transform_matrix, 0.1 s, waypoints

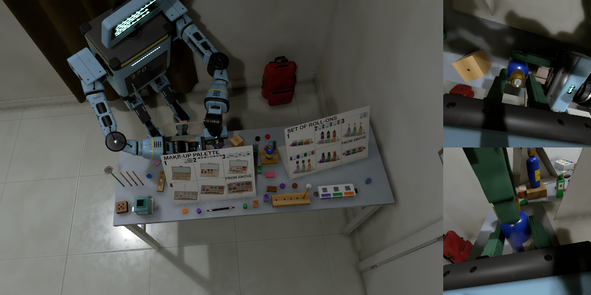R 596 37 68, 54 81 -21, 83 -56 0, 41. L 594 34 116, 0 0 -100, -57 -82 0, 34. Base. Camera 1279 -394 1605, -39 25 -89, 66 75 -7
right matrix: 0.117 0.831 0.544 0.596 0.175 -0.557 0.812 0.037 0.978 0.000 -0.210 0.068; gripper: 0.041
left matrix: 0.823 -0.568 0.003 0.594 -0.568 -0.823 -0.001 0.034 0.003 -0.001 -1.000 0.116; gripper: 0.034
base: 0.000 0.000 0.000

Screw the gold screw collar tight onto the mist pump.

right matrix: 0.121 0.827 0.550 0.597 0.185 -0.563 0.806 0.038 0.975 0.004 -0.221 0.068; gripper: 0.031
left matrix: 0.979 -0.202 0.003 0.594 -0.202 -0.979 0.000 0.033 0.003 -0.001 -1.000 0.117
